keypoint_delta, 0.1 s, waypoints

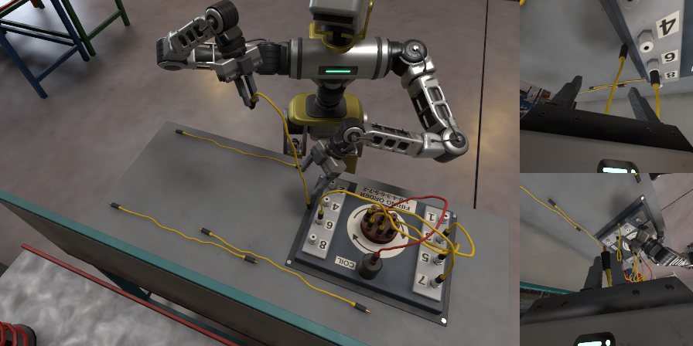R -56 590 676, 26 91 -33, 78 0 62, 15. L 110 868 607, -53 82 -21, 37 0 -93, 84. Base. Camera 1033, -4 80 59, 100 5 0

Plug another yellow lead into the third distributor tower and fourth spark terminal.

R474519511508498505486498485 L464548491502501501502501501
